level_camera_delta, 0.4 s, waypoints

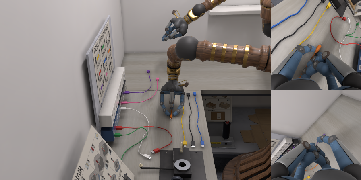R 151 718 1965, -77 63 7, 63 78 -6, 0, tips 0 26 137, 17 0 178, 0 -25 96, -17 0 179. L 142 946 1415, -12 73 -67, -12 -68 -72, 0, tips 0 -26 138, 17 3 179, 0 26 96, -17 3 179. Base. Camera 962, -3 49 87, 100 6 0

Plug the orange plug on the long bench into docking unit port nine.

R499501500500500500500t500509483i500500500m500500514r500500500 L500510498501500499500t500492484i478490485m500499514r522491485 B500500500
